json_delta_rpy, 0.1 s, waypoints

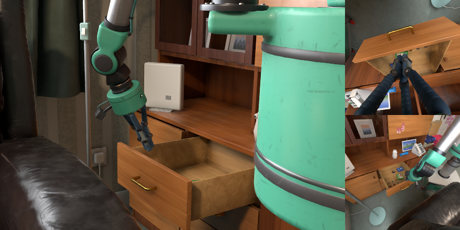R 605 488 172, 28 -31 -91, 33 92 -21, 2. Camera -642 167 574, 95 19 -23, 20 -98 2

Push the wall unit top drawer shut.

{"arm": {"position": {"x": -18.3, "y": 28.3, "z": -31.4}, "rotation": {"roll": 1.2, "pitch": 0.8, "yaw": -2.4}, "grip": 0.00}}
